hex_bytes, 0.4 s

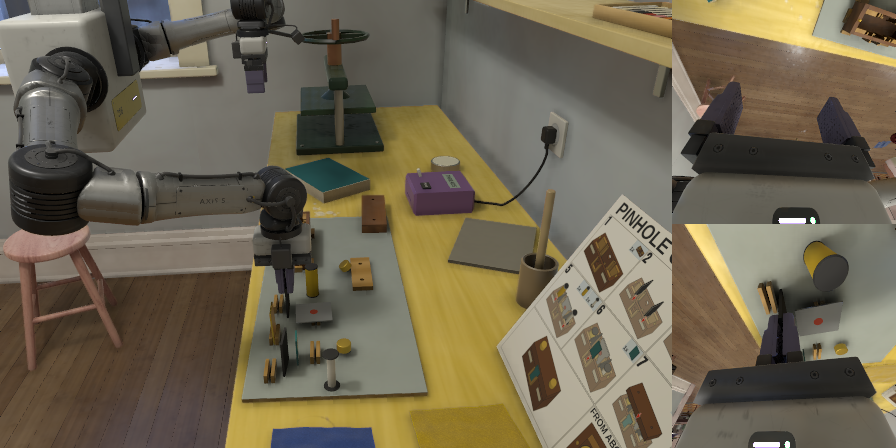R -104 535 823, 0 100 0, 100 0 3, 4. L -189 286 1284, 0 100 0, 6 0 -100, 94. Base. Camera 607, -1 46 89, 100 3 0

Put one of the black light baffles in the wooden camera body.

800800761800800800FFF800800800800800800000800800800
